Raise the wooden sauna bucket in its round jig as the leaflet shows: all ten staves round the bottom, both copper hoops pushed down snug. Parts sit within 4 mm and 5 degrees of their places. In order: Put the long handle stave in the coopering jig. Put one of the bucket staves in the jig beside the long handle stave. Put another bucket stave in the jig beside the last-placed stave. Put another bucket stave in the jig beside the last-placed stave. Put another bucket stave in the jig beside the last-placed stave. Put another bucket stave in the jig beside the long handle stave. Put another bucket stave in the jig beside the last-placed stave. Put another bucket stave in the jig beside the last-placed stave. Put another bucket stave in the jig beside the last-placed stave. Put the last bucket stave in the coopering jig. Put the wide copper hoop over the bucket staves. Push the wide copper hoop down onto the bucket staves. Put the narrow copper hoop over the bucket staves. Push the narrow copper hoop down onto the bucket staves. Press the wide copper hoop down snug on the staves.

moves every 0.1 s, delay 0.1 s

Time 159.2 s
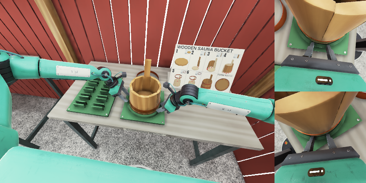C548 R536636345458587527554500584043e641578290 L487636363553585491484500401044e382553328

R499503499 L501505499
R499503499 L502505499
R498503500 L503503499
R497503500 L504501499
R496503501 L504500498
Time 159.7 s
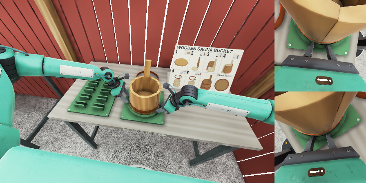C548 R536638346458587527554500584043e641579290 L488639363549587492484500401044e386551331

R496502501 L503500498
R495501502 L503499499
L504498499
R495500502 L504497498
R495499502 L504496498
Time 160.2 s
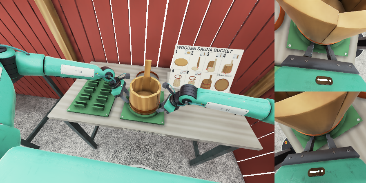C548 R535637346459587526554500584043e641578291 L489639363549587492485499401044e386550331

hold
hold
hold
R496498501 L503496498
R496496501 L503495498
R496494502 L503494498
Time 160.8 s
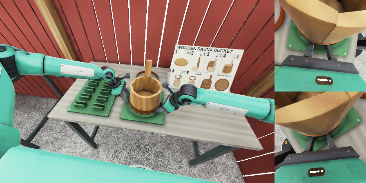C548 R535637346459587526554500584043e641578291 L489638363549587492484500401044e386549331

R496493501 L503494498
R496493501 L503494498
R496494501 L503495498
L503496498
hold
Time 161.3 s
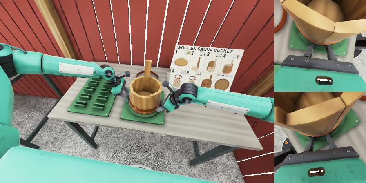C548 R535635346459587526554500584044e641577291 L489635363549587492485500401044e386548331

hold
hold
R496499501505500508500
R496500501509500514500
R496500501512500517500
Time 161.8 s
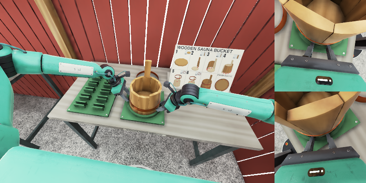C548 R535635346454584530554500584044e642578289 L489635363549587492485500401044e386548330

R496500501512500517500
R496500501511500518500
R496500501511500518500
R496500502511501517500
R496500502511501516500
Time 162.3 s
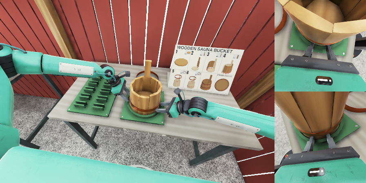C548 R534636346432559543554500584044e649587275 L489635363549587492485500401044e386548331

R497499502507500510500
R497499501503500504500
hold
hold
L501501499
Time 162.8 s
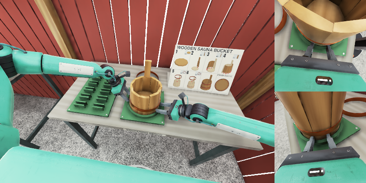C548 R534636346426548548554500584044e650591269 L490635363549587492485500401044e386548331

L500503499
L499504499
L498503499
L497502499
R498499501 L496502500
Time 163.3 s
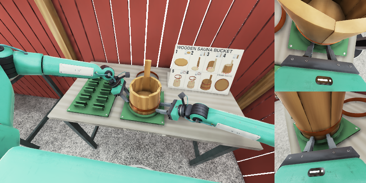C548 R534636346426547548554500584044e650591270 L489636363549587492484500401044e386549331

L495501500
L495500500
L495500500
R497499501 L496500500
L497500500
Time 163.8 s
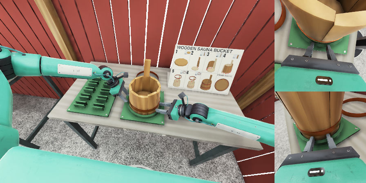C548 R534636346426547548554500584044e650591270 L487637363550586492484500401044e384550330

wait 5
L499500499
hold
hold
hold
L493490489501498501460
L488480477501495502460e484478485
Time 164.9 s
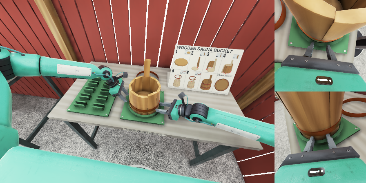C548 R534636346426548548554500584044e650591270 L486637363549587492484500401041e383550329

Re499499504 L485471468500494502470
L486468466500494502500
L491463468500493503500
L498461469500493503500
L510459475500493503500
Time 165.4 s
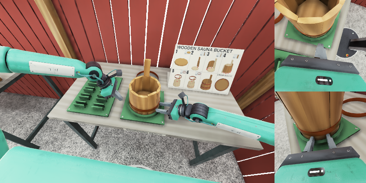C548 R534635347426548548554500584044e650590270 L480620347546589499496500400000e374538319

L518459480499493503500e510470499
L526460486499493502500e522467506
L531463489499493502500
L537468493500494503500
L541474496500494503500
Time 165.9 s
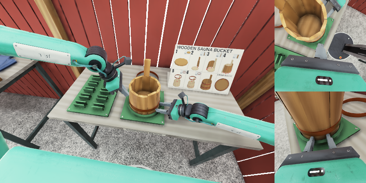C548 R534635347426548548554500584044e650590270 L492599339542591504509500400000e380522319

L546482501500493502500e551472518
L548490505500493502500e555477518
L546498507500493502500e555483517
L542503508499494502500e552489515
L534509507500495501500
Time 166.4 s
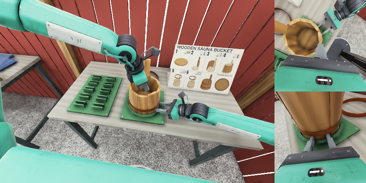C548 R533635347426548548554500584044e650590270 L519593341536593508522500402000e412508330

L525514505500496501500
L513512502
L504506500
L499502499
hold
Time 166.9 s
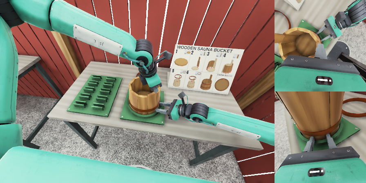C548 R533635347426547548554500584044e650590270 L526597343534593509525500403000e422508332

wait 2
L498503501
L498506503
L498508504
L498507503
L498505501
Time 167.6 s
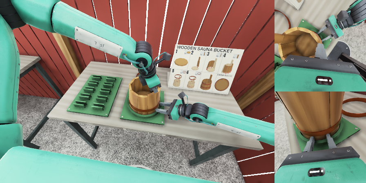C548 R533635347426547548554500584044e650590270 L526599344535593509525500403000e422509333

L499503500
L499503499
L499503499
L499504499
L499504499
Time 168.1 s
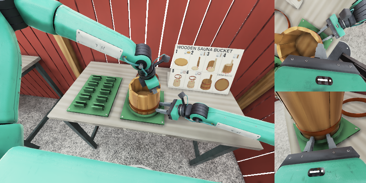C548 R533635347426547548554500584044e650590270 L525602344535593509525500403000e422510334

L499505500500499500500
R496499502 L499506500
L499507500
L499508500
L499509500
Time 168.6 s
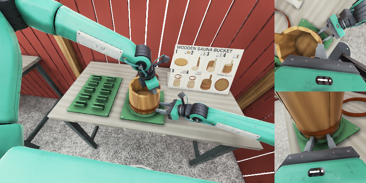C548 R533636347426548548554500584044e650590271 L526602344535593509526500404000e422511334

L499510500
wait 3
L498510500
hold
L498511500
L498512501
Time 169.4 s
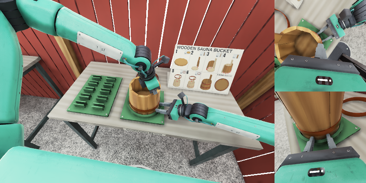C548 R534636347426548548554500584044e650590271 L526603344535593509526500403000e422511335

L498513501
L498513501
hold
L498513501
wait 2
R496498502 L498511501
R497499501 L498509501
R498500501 L498507501
L498505501
R500501500 L498502501
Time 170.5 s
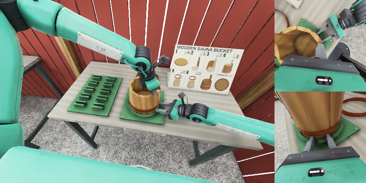C548 R534636347426548548554500584044e650590271 L526603344535593509526499403000e422512335

R501501499 L497500501
R503501498 L495495499
R504501496 L492490498
R505501495 L491487497
R505501496 L491487496e490493493
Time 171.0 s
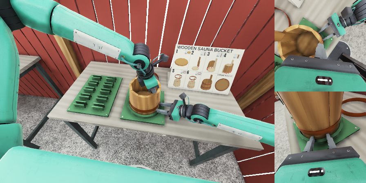C548 R535636346426547548554500584044e651590269 L524600344535593509526500404000e421510333

R505501496 L491487497e489493493
R505501496 L491489498e489495494
L494493498
hold
hold
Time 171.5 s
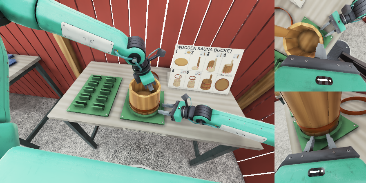C548 R537636344426547548554500584043e652588267 L520595343535593509526500403000e415507330

hold
R503494497499499499500 L492499512501498498530
R506487495498498497500 L485498525502495496500
R508483497496496493500 L479497536502493495500
R508481500495493490500e502460516 L477497541503492494500
R508478505494491488500 L476497545503491494500
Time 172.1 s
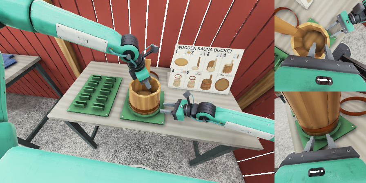C548 R539632343427552544552500585043e654581268 L515594352538592513532500405030e408510330

R507477507493490486500 L475498546504491494500e477511495
R507476508493490485500 L476500547504491494500e481512497
R508476509493490485500 L478504547504491494500e485513499
R509475509494490485500 L481511548505490494500
R508476509495491485500 L485516548505490494500
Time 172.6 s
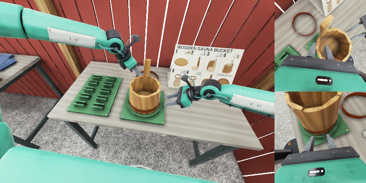C548 R544620347437573525537500593043e652564278 L503594377545586525547501412030e397517328

R509475509495491485500 L489522546505491494500
R509475510495491485500 L492527544505491495500e505525513
R510475510496490485500 L496532541506490495500e508530515
R510476508497491486500 L500535539506490495500
R507483505499495491500 L502537538506491495500
